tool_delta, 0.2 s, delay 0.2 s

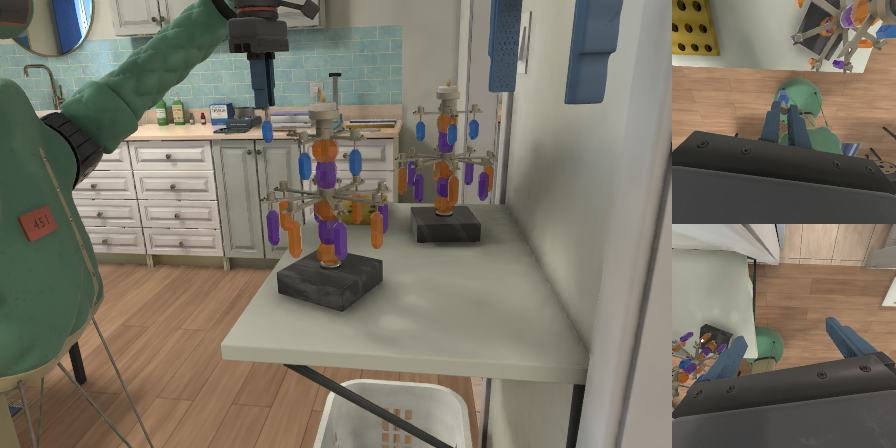R 145 20 367, 0 100 0, 9 0 -100, 110. L -119 59 823, 0 100 1, -35 1 -94, 12. Base. Camera 345, -1 32 95, 100 4 0

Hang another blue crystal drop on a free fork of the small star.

R501501501500500500500 L554559518499500506497 B500500500
